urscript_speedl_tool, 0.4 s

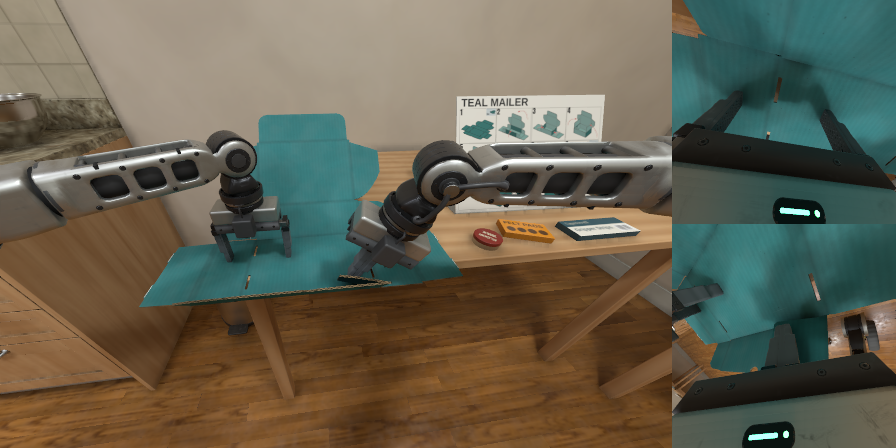R 33 293 265, -43 90 9, 89 44 -10, 0. L -161 325 343, 0 100 1, 99 0 12, 109. Base. Head -7 36. Camera 1120, 0 59 81, 100 0 0

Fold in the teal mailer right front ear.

speedl(in_tool([0.005, 0.003, -0.005, 0.00, 0.00, 0.00]), a=5) # right
rq_move(255) # right
speedl(in_tool([0.000, 0.000, 0.000, 0.00, 0.00, 0.00]), a=5) # left
rq_move(1) # left
set_base([0.000, 0.000, 0.000])
set_head([0.00, 0.00])
